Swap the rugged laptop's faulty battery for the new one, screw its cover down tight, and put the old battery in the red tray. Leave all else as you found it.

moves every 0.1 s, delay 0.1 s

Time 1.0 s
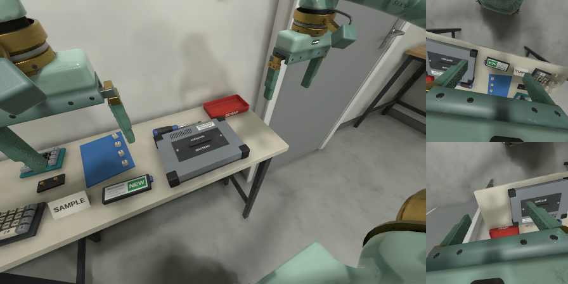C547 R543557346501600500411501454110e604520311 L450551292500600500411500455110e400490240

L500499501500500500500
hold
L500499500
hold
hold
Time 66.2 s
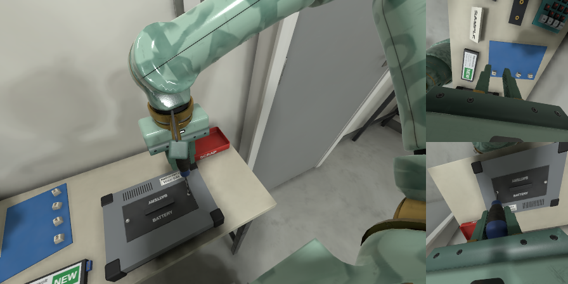C547 R481579306499600501407500463029e547495320 L378587265500600500454500589025e367535194

R501500500500533501500
R501501500500511500500
R501504500
R500505499
R500504499
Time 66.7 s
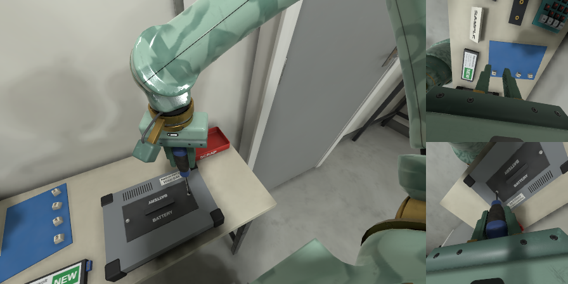C547 R481579306500600501400500503029e545490316 L378587265500600500454500589025e367535194

hold
hold
R501505500499476500500
R501505500500452500500
R501505500500444500500
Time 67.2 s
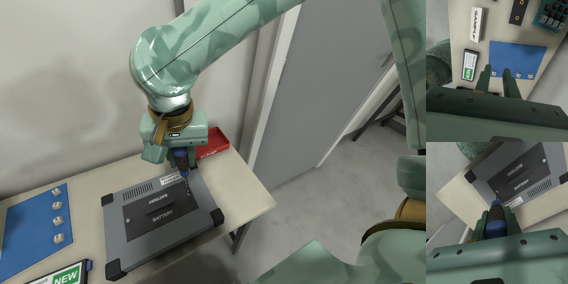C547 R481579307499600502402500479029e545491317 L378587265500600500454500589025e367535195

R500505500500443499500
R500505500500443499500
R500505499499443499500
R500505499499443499500
R500505499500443500500
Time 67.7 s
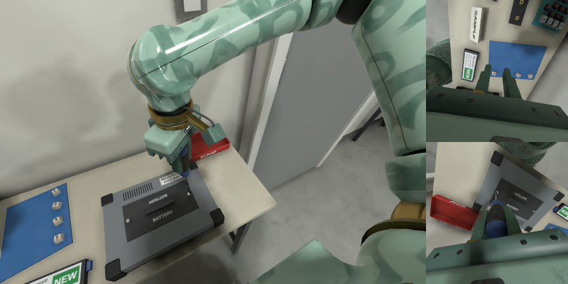C547 R481579306499600501471500404029e548504325 L378587265500600500454500589025e367535194

R501505499500443500500
R500505499500443500500
R500505499500443500500
R501505499499443500500
R501505499499443500500
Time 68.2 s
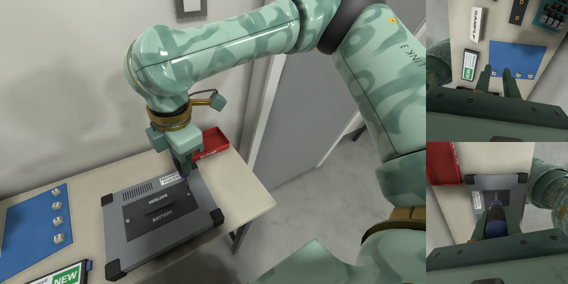C547 R481579306500600500571500429029e548516330 L378587265500600500454500589025e367535195

R501505499499443500500
R501505499499443500500
R501505499499444501500
R501505499499444501500e500530504
R501505500499443501500e499531503
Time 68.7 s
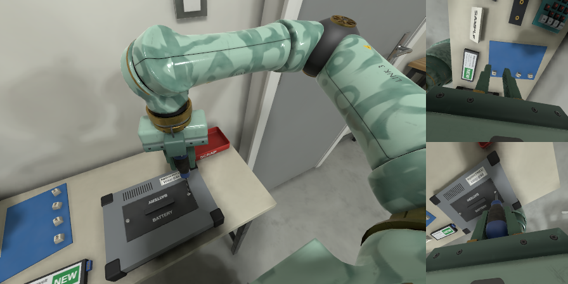C547 R481579306501600501596498528029e547527332 L378587265500600500454500589025e367535195

R501505500499443500500e499530502
R501505500499443500500
R501505500498443500500
R501504500498449500500
R500501499498480501500
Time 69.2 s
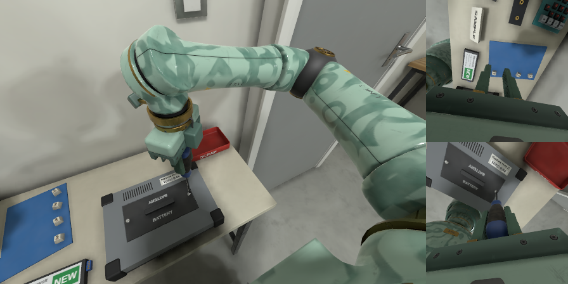C547 R482579306502600502523498597029e546539333 L378587265500600500454500589025e367535194

R500497498498515501500
R500496498498539501500e503486500
R500497499500552501500e504481500
R499499499500557501500
R499499499500558500500
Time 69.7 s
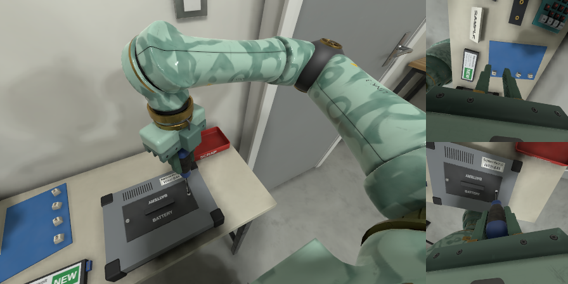C547 R482578305501600500568500573029e547535333 L378587265500600500454500589025e367535194

R499499500500558500500
R499499500500558501500
R500499500500558501500
R500499500499558500500e502481496
R499499501499558500500
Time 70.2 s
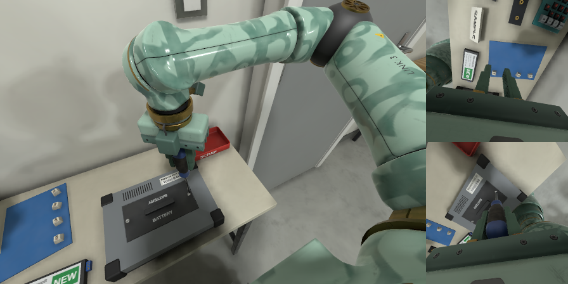C547 R481578305500600499596500471029e549522331 L378587265500600500454500589025e367535194

R499499501500558501500
R500499501500558501500
R501499500500558500500
R501499500499558500500
R500499501499559501500
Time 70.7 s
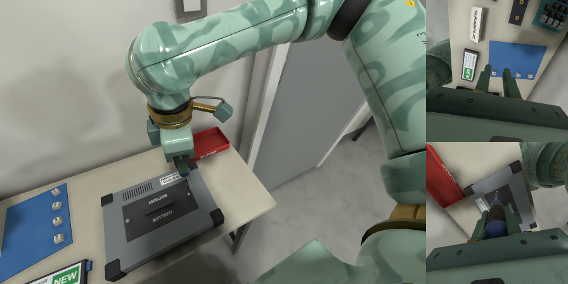C547 R481578306499600500515500401029e549510328 L378587265500600500454500589025e367535194

R501499501500558501500
R502499500500558500500
R501499500499558500500
R501499500499558500500
R502499500500558501500
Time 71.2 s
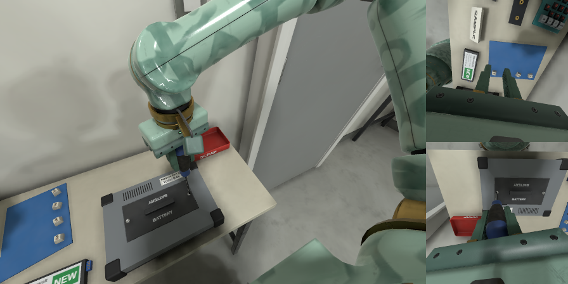C547 R481578306499600500418499443029e548497321 L378587265500600500454500589025e367535194

R502499500500554501500e497484488
R501500499500533500500e498496497
R500502500500511500500
R500504500
R501505499500500500500
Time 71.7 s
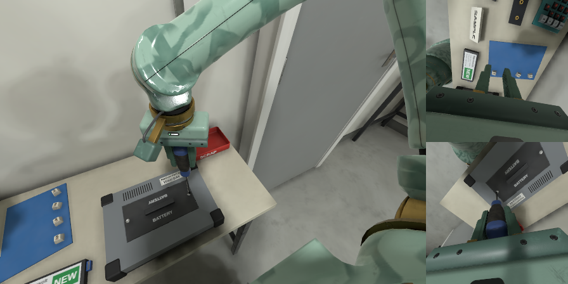C547 R481579307499600501400499503029e546491317 L378587265500600500454500589025e367535194

R501505499
hold
hold
R500505500499476500500
R500504500500452499500
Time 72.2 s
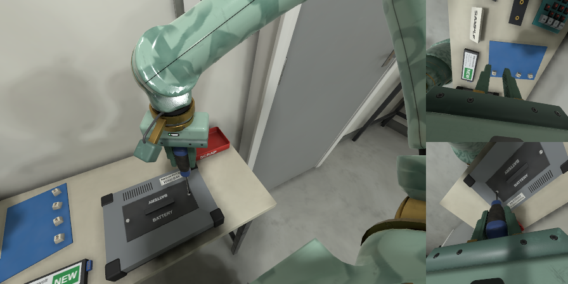C547 R481579307499600502400499498029e546491317 L378587265500600500454500589025e367535195

R500504501500444499500
R500504500500443500500
R500504499500443500500
R499504499500443500500
R499504499500443500500
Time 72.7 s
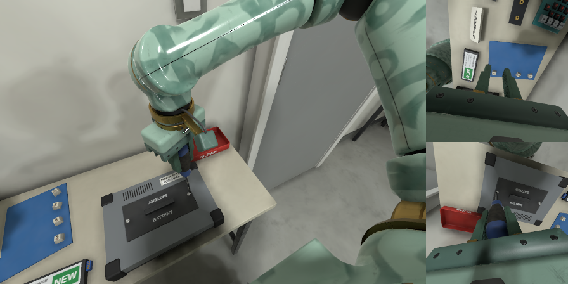C547 R481579307499600501452500413029e549503325 L378587265500600500454500589025e367535195

R499504499500443500500
R499504499500443500500
R500504499500443500500
R499501499499443501500
R500500498499444501500
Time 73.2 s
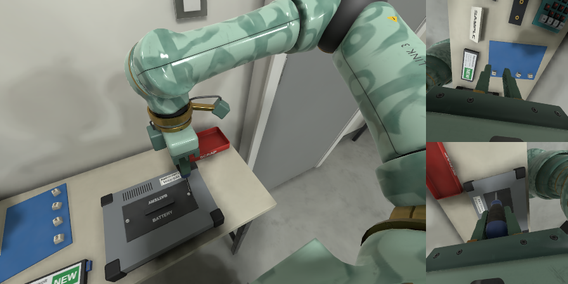C547 R481580306501600500554500416029e548515330 L378587265500600500454500589025e367535194

R500500497500444501500
R500500497499443501500
R501499498499444500500
R501500498499444500500
R501500498499444501500
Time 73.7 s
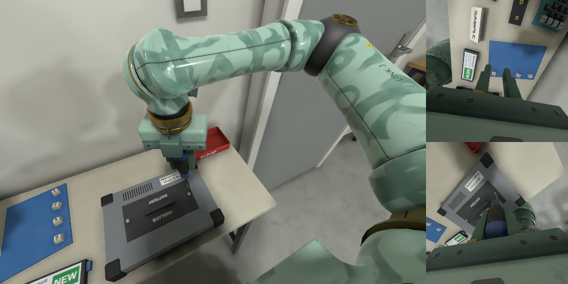C547 R481580306501600500600499507029e548526332 L378587265500600500454500589025e367535194

R501500498498444501500e499527502
R501500498498444500500
R501500498498444500500
R501500498498444500500
R501499498498450499500e496523499
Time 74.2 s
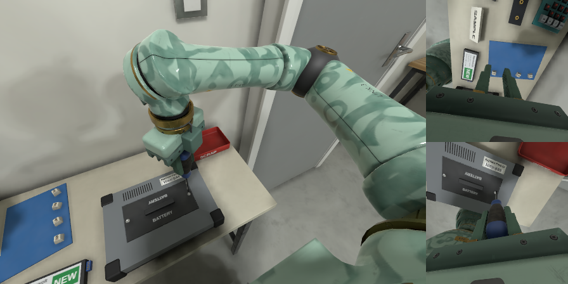C547 R482580306501600502541497591029e546538333 L378587265500600500454500589025e367535194

R501496498497481500500
R500493497497516501500
R500493496498540501500
R500497497499553500500
R499499499499557500500
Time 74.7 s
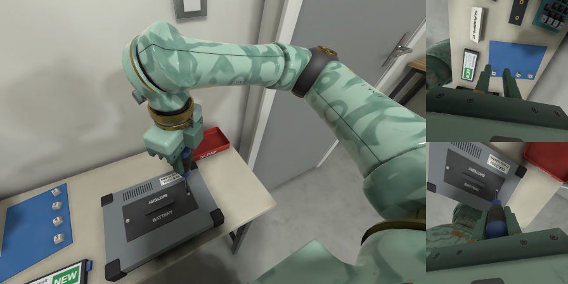C547 R482578305501600500550499586029e546538333 L378587265500600500454500589025e367535194

R499499500500558500500e503479499
R499499500500558501500
R498499500500558501500
R499499500500558500500
R499499500500558500500
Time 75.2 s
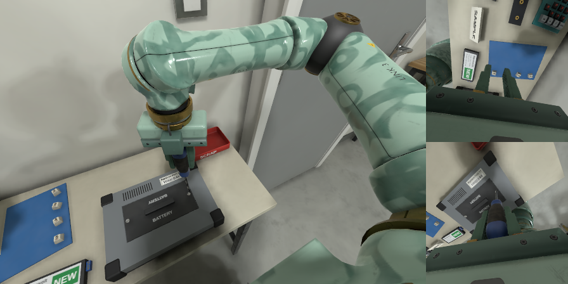C547 R481578305500600499600500493029e548526332 L378587265500600500454500589025e367535194

R499499501500558501500
R500499501499558501500
R500499501499558500500
R500499501500558500500
R501499501500558500500
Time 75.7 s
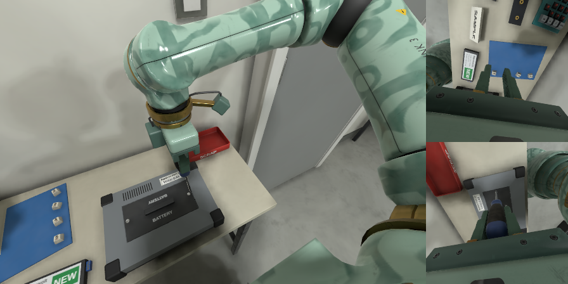C547 R480578306499600499537500407029e549513329 L378587265500600500454500589025e367535194

R501499501500559501500
R501499501500558501500
R502499501499558501500
R502499500499558501500
R502499500500558500500
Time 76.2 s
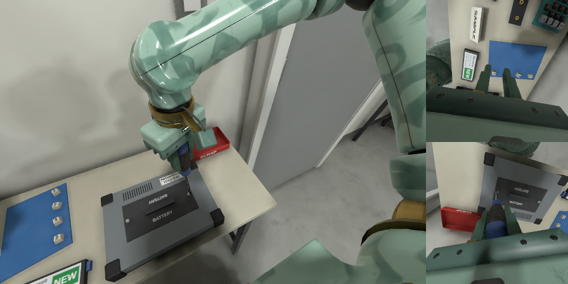C547 R481578307498600500432499427029e549500323 L378587265500600500454500589025e367535194

R502498500500558500500
R502499499500554501500e496484488
R502500499499533500500
R501502500499511500500e501504503
R500504500
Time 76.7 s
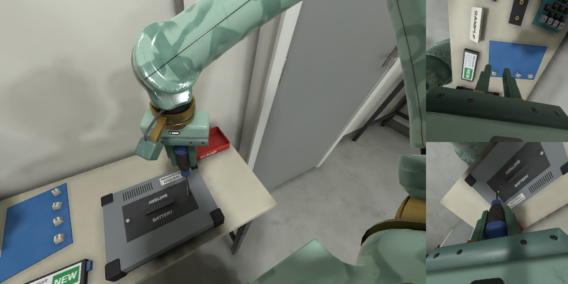C547 R482578307500600501400500503029e546490316 L378587265500600500454500589025e367535194

R500505500
R501503499
hold
hold
hold
R500496499
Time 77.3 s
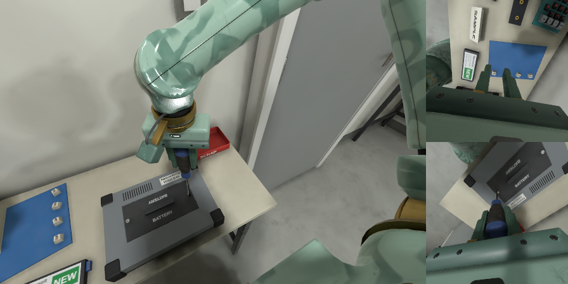C547 R482580307499600501400499503029e546492318 L378587265500600500454500589025e367535194

R501492498
R501491498
R502491500
R505492503
R509494504
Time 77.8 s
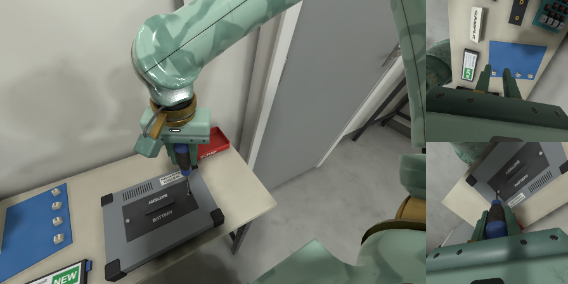C547 R483576307499600501400499503029e548490317 L378587265500600500454500589025e367535194

R511497504
R511498504
R507499503
hold
hold
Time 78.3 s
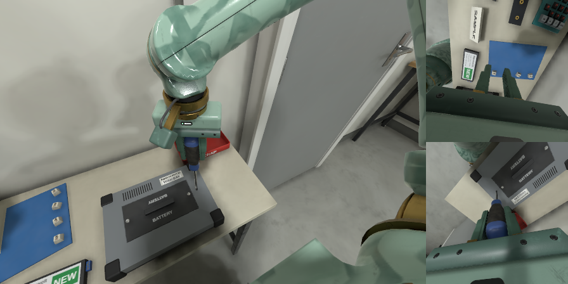C547 R487575309499600501400499503029e553490317 L378587265500600500454500589025e367535194

hold
hold
R491500496503500500500
R483501493505500499500
R485503494
R492505498501500500500
